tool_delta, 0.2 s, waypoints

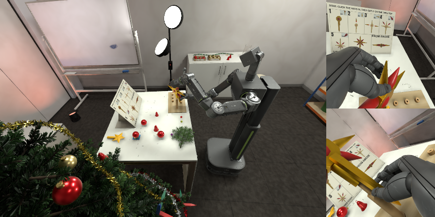R 110 802 1042, -83 8 -55, -55 0 83, 9, tips 13 33 105, 19 54 107, 3 54 107, -9 34 91, -21 42 88. L 56 614 1008, 3 66 75, 98 -16 10, 17, tips 12 -25 105, 19 -53 105, 6 -55 106, -8 -36 47, -18 -35 43. Base. Camera 1916, -4 66 75, 100 7 0

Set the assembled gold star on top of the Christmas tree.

R500500500500500500491t501518493i499492498m501491496r500501500l500501500 L500500500500500500512t500507500i500494500m500495500r500502505l500502504 B500500500
